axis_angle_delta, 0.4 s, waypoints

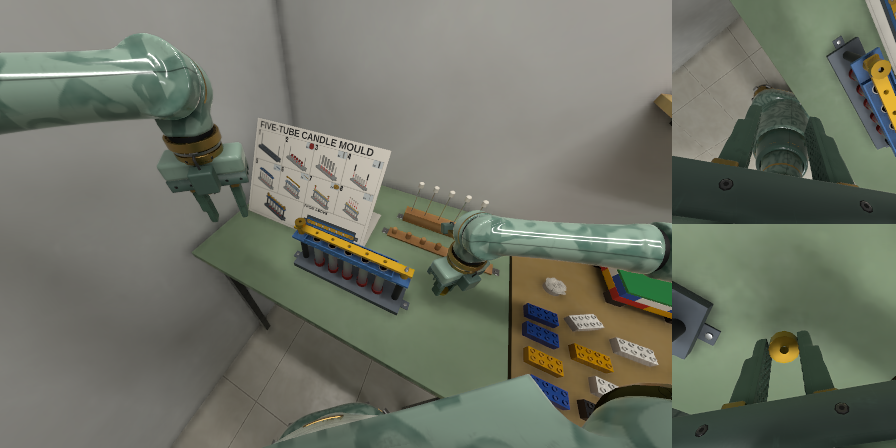R 336 -330 859, -1 -1 -100, 11 -99 1, 26. L 472 116 1086, 0 1 -100, 5 -100 -1, 42. Base. Camera 141 -17 1379, 66 -14 -74, -21 -98 0

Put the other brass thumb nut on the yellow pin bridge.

right position: 1.2 4.5 11.3; gripper: 1.6
left position: 4.7 -9.0 -6.0; rotation: -0.28 -0.28 0.92 1.3; gripper: 4.1
base: 0.0 0.0 0.0
